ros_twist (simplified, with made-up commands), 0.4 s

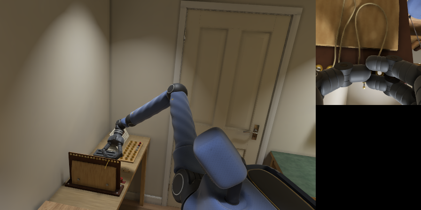R 360 -840 223, 34 73 -59, -91 41 0, 0, tips 0 -8 157, 15 6 159, -15 7 161. Base. Camera 442 475 1073, -26 -91 -33, -97 25 7

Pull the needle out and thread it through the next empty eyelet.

twist: {linear: {x: 0.000, y: 0.000, z: 0.000}, angular: {x: 0.00, y: 0.00, z: 0.00}}
gripper: {position: 0.013}
thumb: {thumb_x: 0.000, thumb_y: -0.029, thumb_z: 0.006}
index: {index_x: 0.000, index_y: 0.031, index_z: 0.003}
middle: {middle_x: 0.000, middle_y: 0.031, middle_z: 0.004}
cmd_vel: {linear: {x: 0.000, y: 0.000}, angular: {z: 0.000}}
